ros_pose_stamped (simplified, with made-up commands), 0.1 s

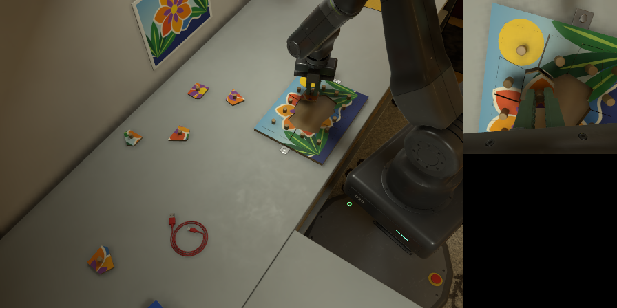R 6 -398 44, 0 0 -100, -56 83 0, 11. Base. Camera 653 114 937, -30 -47 -83, -77 63 -8
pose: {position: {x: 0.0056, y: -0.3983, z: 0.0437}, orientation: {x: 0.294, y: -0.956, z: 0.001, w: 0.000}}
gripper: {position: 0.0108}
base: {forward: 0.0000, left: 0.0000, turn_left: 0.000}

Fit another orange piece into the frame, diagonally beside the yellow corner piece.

pose: {position: {x: 0.0049, y: -0.3982, z: 0.0405}, orientation: {x: 0.294, y: -0.956, z: 0.000, w: 0.000}}
gripper: {position: 0.0000}
base: {forward: -0.0001, left: 0.0001, turn_left: 0.000}
